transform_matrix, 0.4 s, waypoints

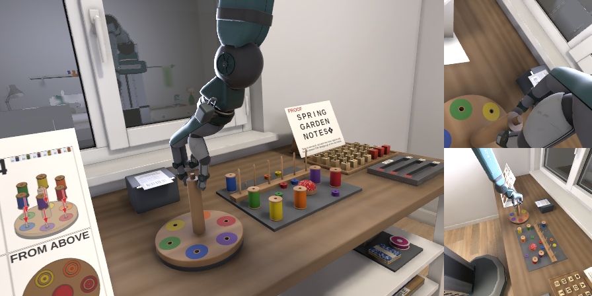R 555 276 134, -1 0 -100, 89 46 -1, 15, tips 17 25 125, 15 65 126, 7 45 70. Base. Camera 97 427 323, 87 -42 -26, -45 -89 -9
matrix: -0.461 0.887 -0.005 0.555 0.887 0.461 -0.001 0.276 0.002 -0.005 -1.000 0.134; gripper: 0.015; thumb: 0.017 0.025 0.125; index: 0.015 0.065 0.126; middle: 0.007 0.045 0.070
base: 0.000 0.000 0.000

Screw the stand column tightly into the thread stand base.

matrix: -0.461 0.887 -0.006 0.555 0.887 0.461 0.000 0.276 0.003 -0.005 -1.000 0.134; gripper: 0.009; thumb: 0.000 0.030 0.125; index: 0.033 0.060 0.125; middle: 0.007 0.045 0.069
